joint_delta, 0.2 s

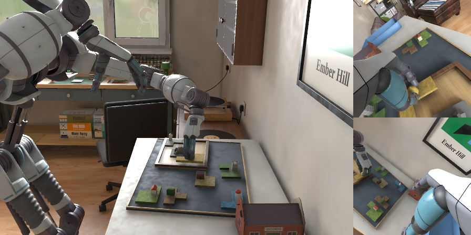R joints 95 82 -36 137 -89 88 -140, 484 -309 449, 0 0 -100, 97 25 0, 119, tips 21 -14 152, 30 130 154, 6 130 155. L joints 85 45 -73 99 95 -60 -43, 669 83 66, 0 -1 -100, -3 100 -1, 13, tips 22 -42 152, 34 -76 154, 8 -76 153. Torso joints 480. Camera 820 -1334 716, -14 94 -32, 99 15 1

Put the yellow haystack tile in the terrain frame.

Rt500500500i500500500m500500500 L499499501496504497490487t502483494i498510497m500508497
